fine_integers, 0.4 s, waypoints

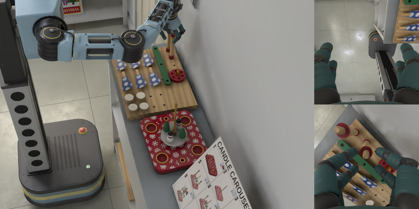R 572 -1 171, 13 14 -98, 72 -69 0, 30, tips 19 -23 132, 19 23 131, -19 23 131, -19 -23 131. L 402 255 319, 0 0 -100, 0 -100 0, 112, tips 19 66 131, 19 -66 131, -19 -66 131, -19 66 131. Base. Camera 125 -1450 1475, 17 63 -76, 97 -22 4
57218,-51,17103,-28105,-11984,-2694,2992,1859,-2327,13151,1857,2284,13120,-1857,2331,13105,-1857,-2321,13112,40221,25533,31942,31410,19,-29,11170,1856,6611,13104,1857,-6607,13105,-1857,-6607,13105,-1857,6614,13101,0,0,0

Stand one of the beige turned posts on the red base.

57187,-89,14884,-28095,-11976,-2719,2983,1859,-2323,13154,1857,2276,13125,-1857,2283,13103,-1857,-2331,13105,40207,25540,31942,31412,21,-13,11170,1856,6611,13104,1857,-6607,13105,-1857,-6607,13105,-1857,6614,13101,-14,4,-2
